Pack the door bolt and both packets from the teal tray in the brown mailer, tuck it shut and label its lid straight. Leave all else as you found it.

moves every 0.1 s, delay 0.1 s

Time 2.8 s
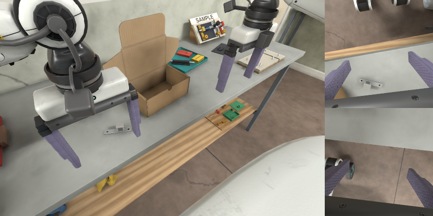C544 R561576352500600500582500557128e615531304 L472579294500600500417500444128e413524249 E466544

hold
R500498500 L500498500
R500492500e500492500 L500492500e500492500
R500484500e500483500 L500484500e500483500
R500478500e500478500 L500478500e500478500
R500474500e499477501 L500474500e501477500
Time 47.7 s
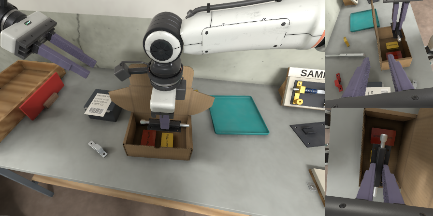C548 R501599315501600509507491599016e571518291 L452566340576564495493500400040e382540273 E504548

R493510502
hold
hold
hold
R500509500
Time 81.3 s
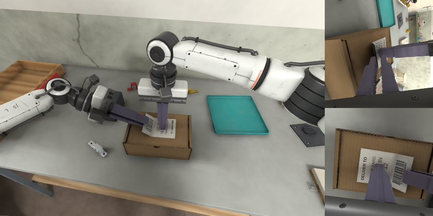C548 R503611322499600490400500508000e569545293 L490606323589544492544410496010e387568267 E504548

L485498502
L479497502
L477495503
L473489504
R501503501499500500540 L469482503
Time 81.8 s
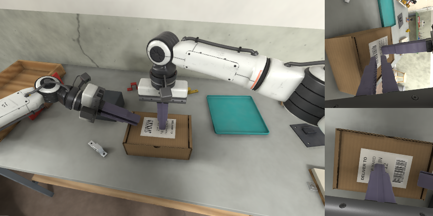C548 R503611322499600490400500508000e569545293 L480604324589544492544410496010e382565264 E504548

R501498501499500500540 L466478504
R500492501500500500540 L467478504
R498489500500500500540 L474482503
R496491500500500500540 L482488501500501499540
R495497500500500500539 L491494501
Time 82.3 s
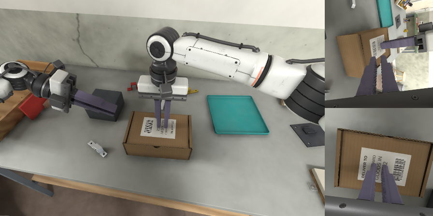C548 R502608322499599490400500508023e569544293 L465594325589544492544410496010e378559260 E504548

R495501501 L498498501500500500500
R497505500
R500509500
R501511500 L500501500
R500511500
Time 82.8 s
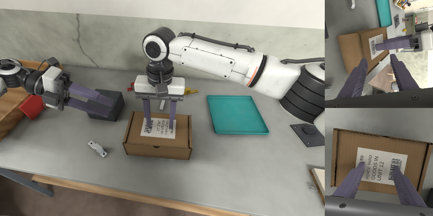C548 R501610322499599489400500508062e567545292 L462592325590544492544410496050e378558260 E504548

R500507500
hold
hold
hold
R500497500
R501487500e502490501
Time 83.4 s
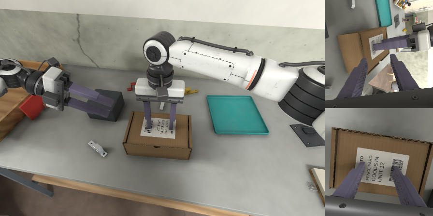C548 R501611322499599490400500508062e567545293 L462592325590544492544410496050e378559260 E504548

R507475500
R515470498
R526470497
R535471497
R538472497
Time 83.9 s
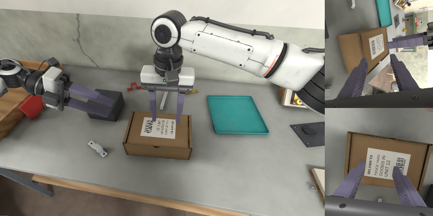C548 R509597321499599490400500508062e578538292 L462592325590544492543410496050e378558260 E504548

R536474497
R528479497e522487494 Le500500500
R519486498e515486495
R510493499e506490498
hold
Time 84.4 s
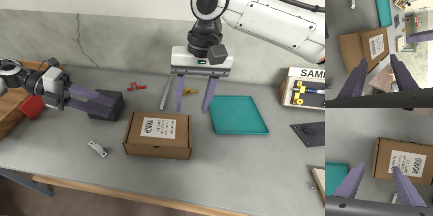C548 R524586320499599490400499508062e589532289 L462593325590544492543410496050e378559260 E504548

hold
hold
hold
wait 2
R500500499
hold
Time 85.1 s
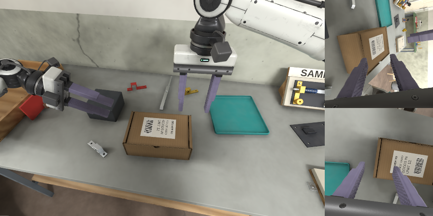C548 R525586320499599490400500508062e589532289 L462592325590544492543410496050e378558260 E504548

hold
hold
hold
hold
hold
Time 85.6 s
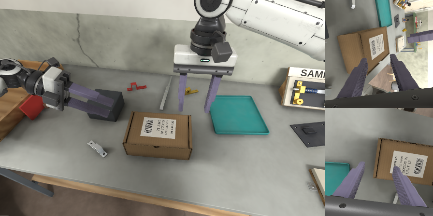C548 R525586320499599490400500508062e589532289 L462592325590544492543410496050e378558260 E504548

hold
hold
hold
hold
hold
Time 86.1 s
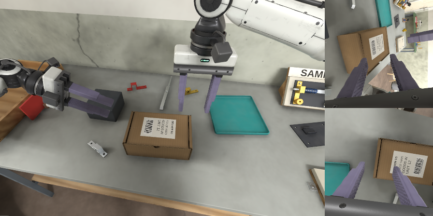C548 R525586320499599490400500508062e589532289 L462592325590544492543410496050e378558260 E504548

done
